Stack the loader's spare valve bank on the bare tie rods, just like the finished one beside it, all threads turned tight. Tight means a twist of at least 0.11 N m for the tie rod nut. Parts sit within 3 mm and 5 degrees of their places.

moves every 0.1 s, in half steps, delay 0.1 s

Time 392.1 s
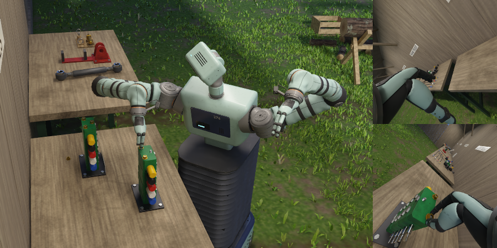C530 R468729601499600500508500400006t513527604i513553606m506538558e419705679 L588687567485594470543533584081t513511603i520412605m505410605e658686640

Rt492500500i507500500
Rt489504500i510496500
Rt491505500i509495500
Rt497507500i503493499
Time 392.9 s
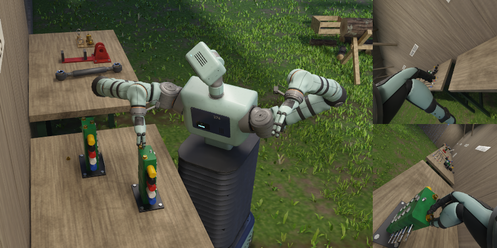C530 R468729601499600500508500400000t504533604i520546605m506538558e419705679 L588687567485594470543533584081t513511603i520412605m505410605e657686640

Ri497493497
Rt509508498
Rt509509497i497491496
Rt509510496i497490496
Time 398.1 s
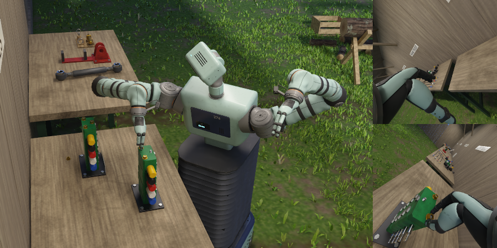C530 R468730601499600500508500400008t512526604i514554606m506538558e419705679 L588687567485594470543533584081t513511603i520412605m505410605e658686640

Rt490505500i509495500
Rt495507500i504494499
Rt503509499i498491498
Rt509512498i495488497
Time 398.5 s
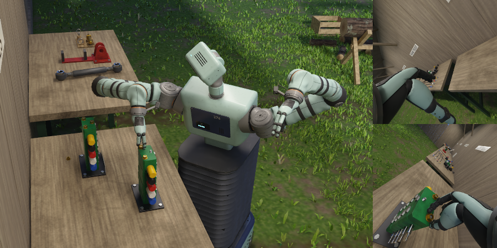C530 R468730601499600500508500400000t502531604i523549606m506538558e419705679 L588687567485594470543533584081t513511603i520412605m505410605e657686640

Rt511508499i495491498
hold
Rt510507498i497493497
Ri497492496
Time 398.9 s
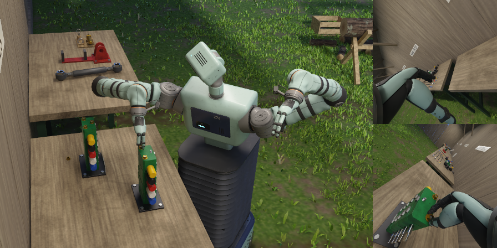C530 R468729601499600500508500400000t506532605i519548606m506538558e419705679 L588687567485594470543533584081t513511603i520412605m505410605e657686640

Rt509509497i497491496
Rt509510496i497490496
hold
Rt508512495
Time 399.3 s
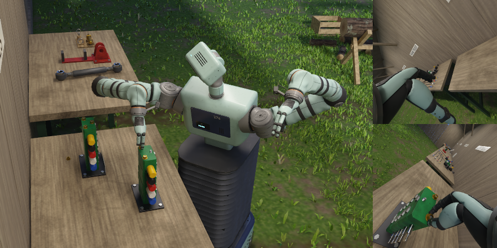C530 R468730601499600500508500400001t509530605i516549606m506538558e419705679 L588687567485594470543533584081t513511603i520412605m505410605e657686640

hold
Rt503500500i498501500
Rt503497500i498503500
Rt502495500i498505500
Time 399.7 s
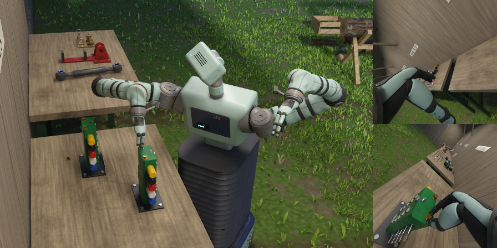C530 R467730601499600500508500400003t512529605i514551606m506538558e419705679 L588687567485594470543533584081t513511603i520412605m505410605e658686640

Rt500496499i500503499
Rt495498499i504501499
Rt490502500i508498500
Rt489505500i510496500
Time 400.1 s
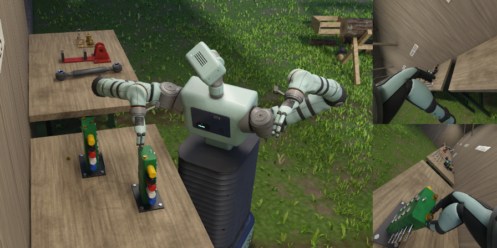C530 R468730601499600500508500400008t511525604i516554605m506538558e419705679 L588687567485594470543533584081t513511603i520412605m505410605e657686640

Rt493506500i507495500
Rt501508500i501493499
Rt507511499i496489498
Rt510512498i494488496
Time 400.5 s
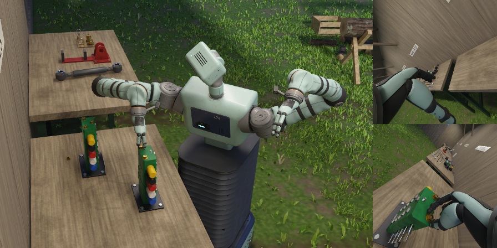C530 R468730601499600500508500400000t503532604i523548605m506538558e419705679 L588687567485594470543533584081t513511603i520412605m505410605e657686640

Rt510507499i495492498
Rt510507498i496493497
hold
Rt509509497
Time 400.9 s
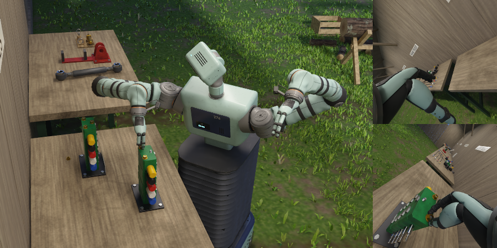C530 R468729601499600500508500400000t506531605i519548606m506538558e419705679 L588687567485594470543533584081t513511603i520412605m505410605e657686640

Rt509510496i498491496
Rt509511496i497490496
hold
Rt507512496
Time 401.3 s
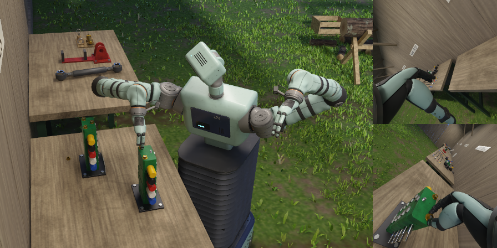C530 R467730601499600500508500400001t510530604i516549606m506538558e419705679 L588687567485594470543533584081t513511603i520412605m505410605e657686640

Rt506513495
Rt502510496i500490496
Rt502502498i499498498
Rt502496500i499504500
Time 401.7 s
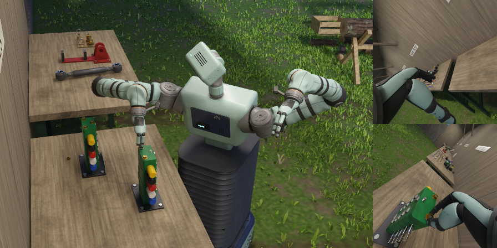C530 R468730601499600500508500400002t512530604i514550606m506538558e419705679 L588687567485594470543533584081t513511603i520412605m505410605e657686640

Rt502495500i499505500
hold
Rt500498500
hold
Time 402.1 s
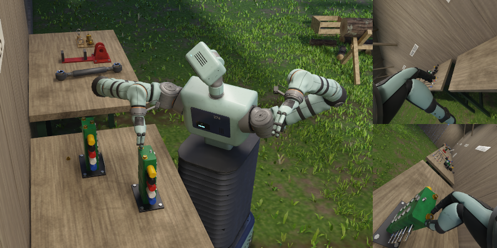C530 R468730601499600500508500400009t513525604i513555606m506538558e419705679 L588687567485594470543533584081t513511603i520412605m505410605e658686640

hold
Rm500500501
Ri500499500m500499503
hold
Rt500503501i501495500m499499503
Rt500504500i501494500
Rt500504500i501494500
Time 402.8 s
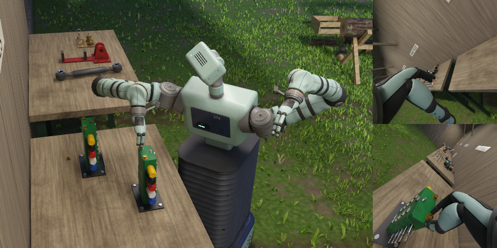C530 R468730601499600500508500400008t513525604i513554606m506537561e419705679 L588687567485594470543533584081t513511603i520412605m505410605e657686640

Rt500505500i500499500m500500501
Rt500502500i500497499
Rt500504499i501493498
Rt500508497i501488496m500500497
Rt501510496i502486495
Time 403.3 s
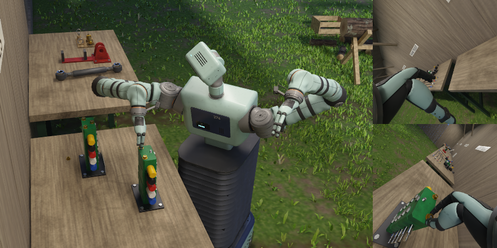C530 R468730601499600500508500400003t513529605i513550606m505537562e419705679 L588687567485594470543533584081t513511603i520412605m505410605e657686640

hold
Ri502488496m500500497
hold
Rm500500497
hold
Rm500500498
hold
Rm500500498
hold
Rm500500498
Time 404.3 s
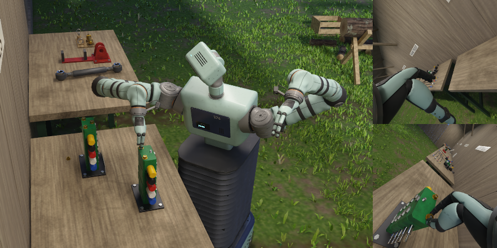C530 R468730601499600500508500400002t513529604i513550606m505537555e419705679 L588687567485594470543533584081t513511603i520412605m505410605e658686640

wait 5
Rt501509497i501491497m500500501
Rt500498500i500502500m500500502
Rt500495500i501505500
Rt497496500i504504500m500500502
Rt492499500i507500500m500500502
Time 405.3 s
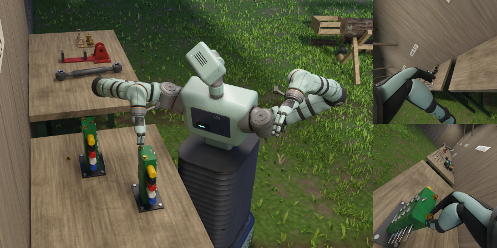C530 R468730601499600500508500400006t513526604i514553606m505537556e419705679 L588687567485594470543533584081t513511603i520412605m505410605e658686640

Rt490503500i509497500m500500502
Rt491505500i508495500m500500502
Rt498507499i503494499
Rt505510499i497490498
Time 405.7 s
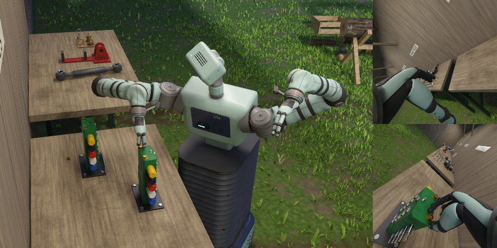C530 R468730601499600500508500400003t502528604i524550606m505537558e419705679 L588687567485594470543533584081t513511603i520412605m505410605e657686640

Rt509512498i494488496m500500501
Rt510508499i495491497
hold
R499498502i497492497
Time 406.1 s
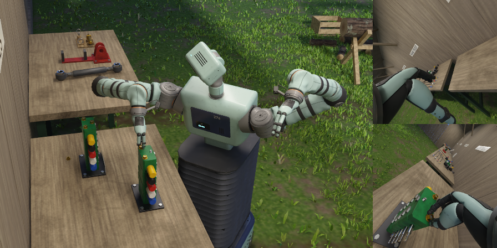C530 R468730601499600500508500400000t505532604i520547605m505537559e419705679 L588687567485594470543533584081t513511603i520412605m505410605e657686640

Rt509508498i497492497
Rt509509497
hold
Rt509510496i497491496m500500501
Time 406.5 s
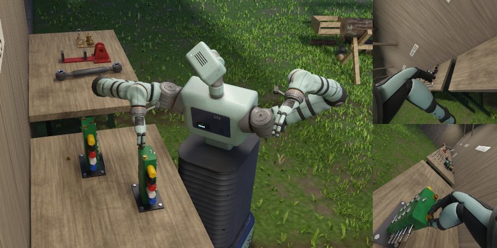C530 R468730601499600500508500400000t507530604i519547606m505537559e419705679 L588687567485594470543533584081t513511603i520412605m505410605e657686640

Ri497490496
Rt505511496
Rt501511496
Rt499505498i500496498
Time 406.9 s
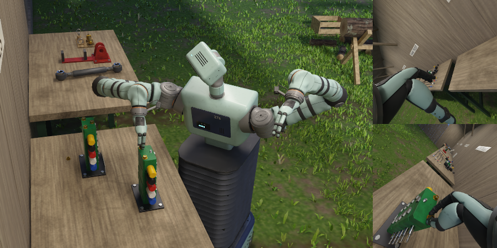C530 R468730601499600500508500400000t513530604i515548606m505537560e419705679 L589687567485594470543533584081t513511603i520412605m505410605e657686640

Rt497497500i501504500
Rt497495500i501506500
Rt498496500
Rt500497500i499503500
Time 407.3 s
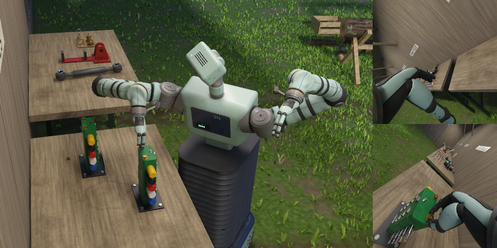C530 R468730601499600500508500400006t510526604i516552606m505537560e419705679 L588687567485594470543533584081t513511603i520412605m505410605e657686640

Rt502498500i498501500
Rt503499500i497501500
Rt500501500i499500500
Rt501500500i499500500m500500502
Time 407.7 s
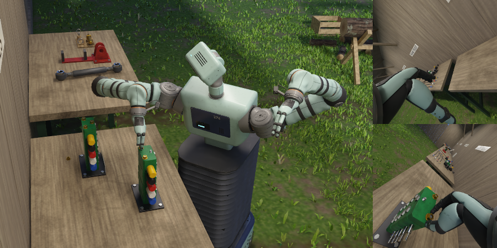C530 R467730601499600500508500400009t512524604i514554605m505537560e419705679 L588687567485594470543533584081t513511603i520412605m505410605e657686640

Ri499500500m500499503
Rt501498500i499502500m500500502
Rt501492500i499507500m500500501
Rt500487500i499512500
Rt500487500i499513500
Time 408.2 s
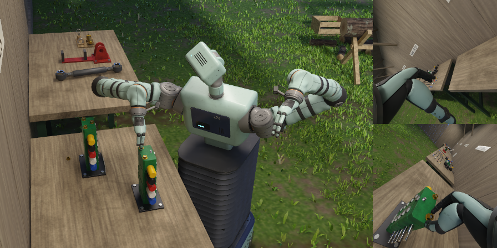C530 R467730601499600500508500400012t512522604i513556606m505537562e419705679 L588687567485594470543533584081t513511603i520412605m505410605e657686640

Ri500509500
hold
hold
hold
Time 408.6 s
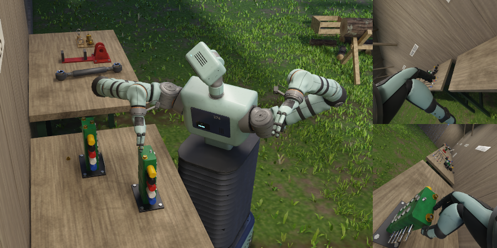C530 R468730601499600500508500400030t512510604i513569606m505537562e419705679 L588687567485594470543533584081t513511603i520412605m505410605e657686640

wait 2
R501494503
R501480503
R498460504
R481450509497498503500
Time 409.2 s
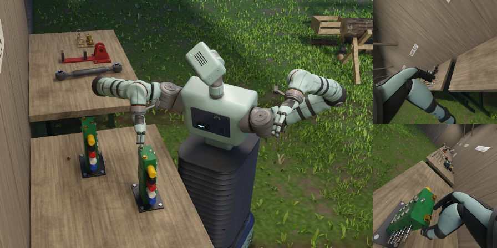C530 R468727601499600500508500400031t512510604i513569606m505537562e419705679 L588687567485594470543533584081t513511603i520412605m505410605e657686640

R457450518494496504500
R431460528494496504500
R410472535495498507500
R403482536497500507500
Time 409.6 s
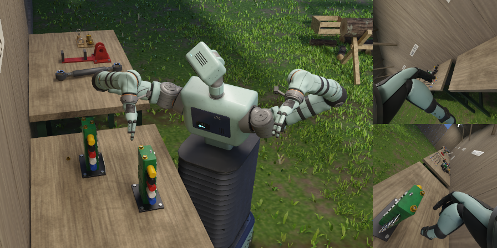C530 R456718605496600496511496401031t512510604i513569606m505537562e418702686 L588687567485594470543533584081t513511603i520412605m505410605e658686640

R405488537497502507500
R404492539499504508500
R404496538500504509500
R404498538500504509500
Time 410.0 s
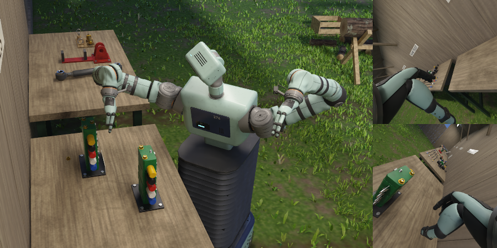C530 R434716613491599494509495401031t512510604i513569606m505537562e416703701 L588687567485594470543533584081t513511603i520412605m505410605e658686640

R405502541499504508500
R407506542499504508500
R407510542500502509500
R411520544502502510500
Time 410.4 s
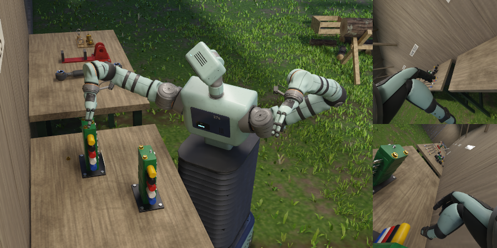C530 R413717622485599493507494400031t512510604i513569606m505537562e417703714 L588687567485594470543533584081t513511603i520412605m505410605e657686640

R414530545
R422542547504504502500
R432554549504506500500
R443566549504506495500
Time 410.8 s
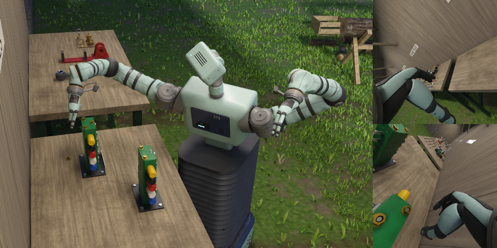C530 R394726632482598496505497400031t512510604i513569606m505537562e420702723 L588687567485594470543533584081t513511603i520412605m505410605e657686640

R454574550504508491500
R465580550504508491500
R472582549504508491500
R476586549504508491500
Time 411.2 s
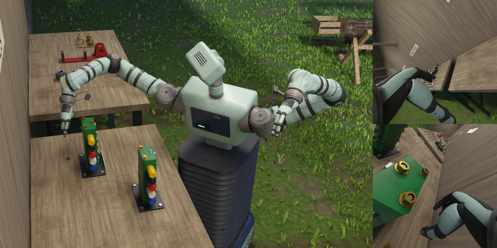C530 R385743643488599499500499400031t512510604i513569606m505537562e423699729 L588687567485594470543533584081t513511603i520412605m505410605e657686640

R480586546502510490500
R485584539501510492500
R490576533501508494500
R496566524499508493500
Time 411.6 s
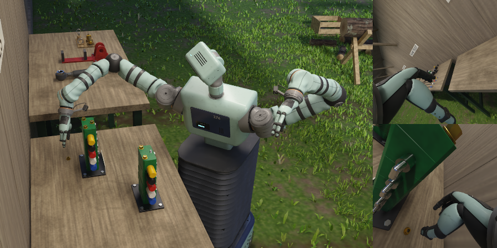C530 R380763652495600501493501400031t512510604i513569606m505537562e424699731 L588687567485594470543533584081t513511603i520412605m505410605e657686640

R497556516498510495500
R498544510499508497500
R499530508499506497500
R499514506499504497500
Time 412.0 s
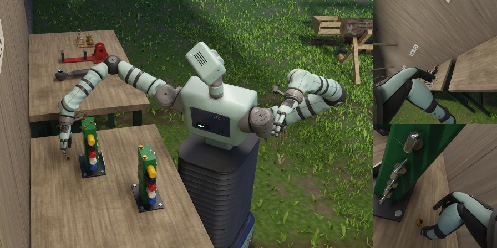C530 R379775655499600500487500401031t512510604i513569606m505537562e423701730 L588687567485594470543533584081t513511603i520412605m505410605e657686640

R503502503
hold
R502496501
Rt500503500i500499500
R503502499t500506500i500494500
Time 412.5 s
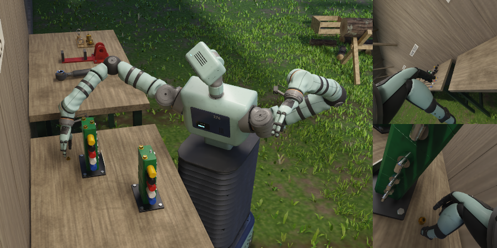C530 R379776655500600500485500401031t512510604i513569606m505537562e423702730 L588687567485594470543533584081t513511603i520412605m505410605e657686640

R504510500499500502500i500489500
R504514502t500505500
R502514501t500504500
R502516501t500504500
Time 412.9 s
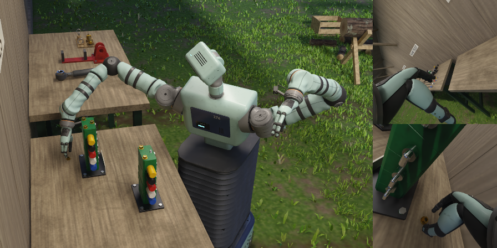C530 R380779655500600500485500401020t513516604i513560606m505537562e422702729 L588687567485594470543533584081t513511603i520412605m505410605e657686640

R502516501t500504500
R501514503t500501500i500498500
R501512503t501504499i501494498m500500499
R502508501t500502500i500500499m500499500
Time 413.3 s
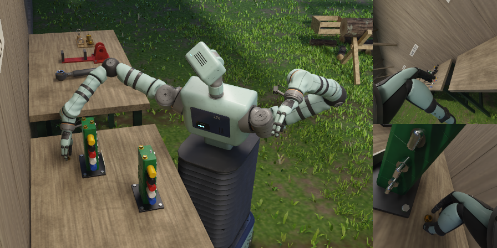C530 R380783655500600500485500401016t513519604i513558606m505537562e421704728 L588687567485594470543533584081t513511603i520412605m505410605e657686640

Rt500501500i500501500m500499500
Rm500500501
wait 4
R502496501
hold
hold
R502496501t500504500i500496500
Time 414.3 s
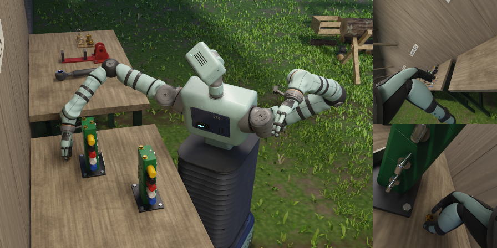C530 R380784655500600500485500401014t513521604i513558605m505537563e421705728 L588687567485594470543533584081t513511603i520412605m505410605e657686640

Rt500505500i500495500
hold
Rt500504500i500495500
Rt500504500i500495500
Ri500495500
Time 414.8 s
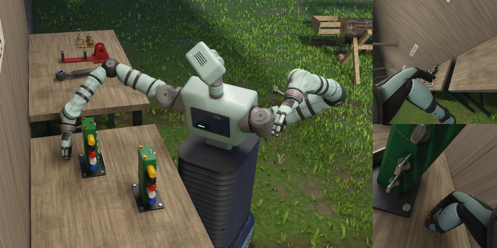C530 R380784655500600500485500401007t513525604i513553605m505537563e421705728 L588687567485594470543533584081t513511603i520412605m505410605e657686640

Rt500504500i501494500
Rt500502499i501496499m500500499
Rt500507498i501493497m500500498
Rt501511496i502490495m500500497
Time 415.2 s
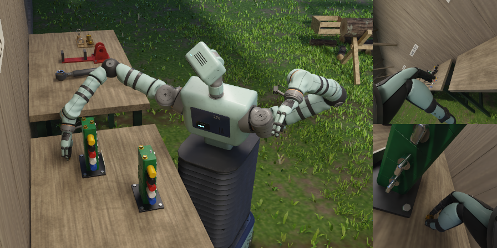C530 R380784655500600500485500401004t513527605i513549606m505537563e421704728 L588687567485594470543533584081t513511603i520412605m505410605e657686640

Ri501491496
Rt501512497i501490497m500500497
Rt501511497
Rm500500497
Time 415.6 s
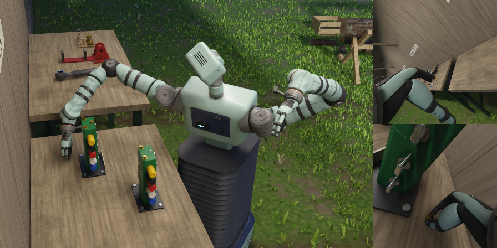C530 R380784655500600500485500401002t513528604i513549605m505537560e421705728 L588687567485594470543533584081t513511603i520412605m505410605e657686640

hold
hold
R502480501i502489496m500500497
R502462501
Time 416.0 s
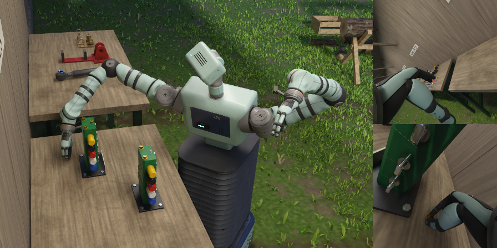C530 R380784655500600500485500401002t513528604i513549606m505537557e421705728 L588687567485594470543533584081t513511603i520412605m505410605e657686640

R503446497499496502500
R503432493501492503500m500500498
R506418481503484503500
R509408469500480504500
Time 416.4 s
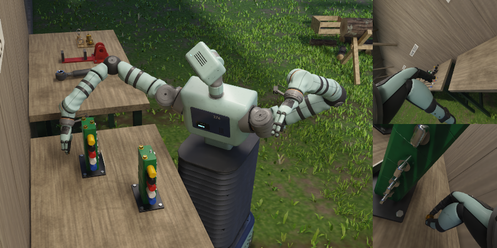C530 R380774654498600500488500401002t513528604i513549606m505537554e423701730 L588687567485594470543533584081t513511603i520412605m505410605e657686640

R514406458497482503500
R520408450493486501500
R525412443490488498500
R528418436489490495500
